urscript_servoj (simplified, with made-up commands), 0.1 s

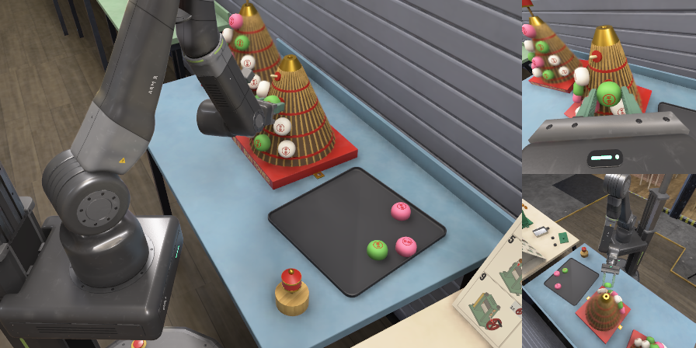R joints -40 43 116 152 48 10, 358 424 205, 43 82 -38, 89 -46 2, 44. Torso joints 506. Base. Camera 434 -615 864, -8 76 -65, 100 6 -6
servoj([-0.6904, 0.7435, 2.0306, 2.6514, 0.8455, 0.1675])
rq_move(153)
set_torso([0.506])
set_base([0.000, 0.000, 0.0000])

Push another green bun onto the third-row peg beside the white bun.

servoj([-0.6968, 0.7540, 2.0322, 2.6732, 0.8633, 0.1688])
rq_move(175)
set_base([0.000, 0.000, -0.0005])
